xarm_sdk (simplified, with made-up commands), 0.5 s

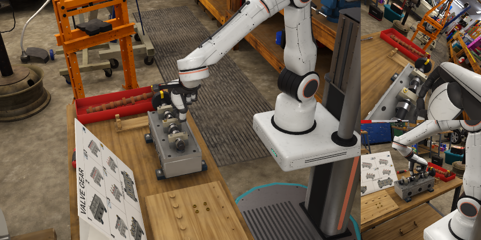R 512 -4 154, 1 0 -100, 0 -100 0, 0, tips 24 54 155, 26 78 158, 10 64 89, -14 61 80, -32 60 73. Base. Camera 758 1172 958, -17 -81 -56, -97 24 -5
arm.set_servo_cartesian([511.6, -3.9, 153.7, 180.0, -0.6, 0.0])
arm.set_gripper_position(0)
arm.move_thumb(24.3, 54.1, 155.1)
arm.move_index(25.9, 78.3, 157.7)
arm.move_middle(9.5, 63.7, 89.5)
arm.move_ring(-14.3, 61.0, 80.0)
arm.move_little(-31.6, 59.8, 72.9)
base.move(0.0, 0.0, 0.0)

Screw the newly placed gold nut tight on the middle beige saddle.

arm.set_servo_cartesian([514.4, 0.8, 151.9, 180.2, 0.2, -61.7])
arm.move_thumb(25.8, 63.6, 149.7)
arm.move_index(27.9, 67.1, 151.4)
arm.move_middle(9.5, 63.9, 90.0)
arm.move_ring(-14.9, 60.6, 80.1)
arm.move_little(-31.1, 59.7, 72.8)
base.move(0.0, -0.1, 0.0)
